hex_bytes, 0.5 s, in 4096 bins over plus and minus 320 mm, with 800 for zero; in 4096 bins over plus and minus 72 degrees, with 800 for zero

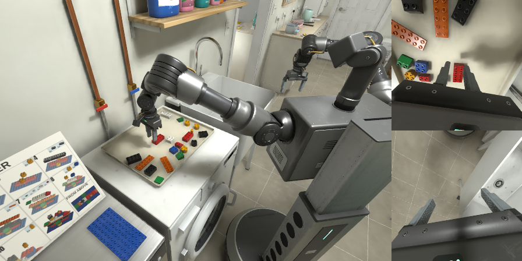R 608 591 1140, 0 100 0, -99 0 -15, 110. L -189 663 754, 0 100 -1, -74 0 67, 31. Base. Camera 733, 2 63 77, 100 -3 0

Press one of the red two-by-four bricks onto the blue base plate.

8008008008008008000007128438708007F873AB6B800800800
